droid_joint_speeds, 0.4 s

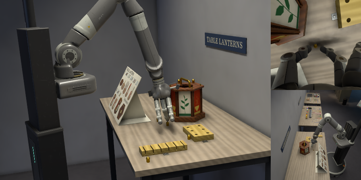R joints 13 38 -6 125 3 7 101, 504 -165 58, 16 -11 -98, -58 -81 0, 28, tips 0 -27 176, 30 125 157, 0 24 178, -30 124 157. Torso joints 850. Base. Camera -483 -1592 614, 48 85 -23, 86 -50 -6

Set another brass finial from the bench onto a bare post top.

[0.01, 0.03, 0.01, -0.01, 0.01, -0.02, 0.00, 0.82, 0.000, 0.000, 0.000, 0.000, 0.000, 0.000, 0.000, 0.000, 0.000, 0.000, 0.000, 0.000, 0.000, 0.000, 0.000, 0.000]
